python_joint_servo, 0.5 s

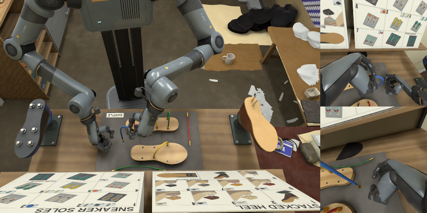R joints 4 49 -51 109 5 -37 118, 486 -117 46, 12 71 -70, 83 -45 -32, 6, tips 17 30 108, 25 63 108, 6 44 75, -13 40 67. L joints 29 37 -44 115 48 -63 74, 516 -27 216, -30 -63 -71, -95 10 31, 0, tips 17 -38 108, 24 -51 109, 6 -45 64, -14 -43 56. Torso joints 729. Base. Camera 866 6 998, -47 12 -87, 19 98 3
right.servo_j([0.067, 0.848, -0.895, 1.898, 0.090, -0.646, 2.054])
right.gripper.move(0.006)
right.move_thumb(0.017, 0.030, 0.108)
right.move_index(0.025, 0.063, 0.108)
right.move_middle(0.006, 0.044, 0.075)
right.move_ring(-0.013, 0.040, 0.067)
left.servo_j([0.502, 0.653, -0.764, 2.012, 0.841, -1.097, 1.297])
left.gripper.move(0.000)
left.move_thumb(0.017, -0.038, 0.108)
left.move_index(0.024, -0.051, 0.109)
left.move_middle(0.006, -0.045, 0.064)
left.move_ring(-0.014, -0.043, 0.056)
torso.move(0.729)
base.move(0.000, 0.000, 0.000)

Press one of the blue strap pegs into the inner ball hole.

right.move_ring(-0.013, 0.041, 0.067)
left.servo_j([0.494, 0.653, -0.768, 2.007, 0.836, -1.087, 1.292])
left.move_thumb(0.018, -0.045, 0.105)
left.move_index(0.023, -0.045, 0.105)
left.move_ring(-0.013, -0.043, 0.056)
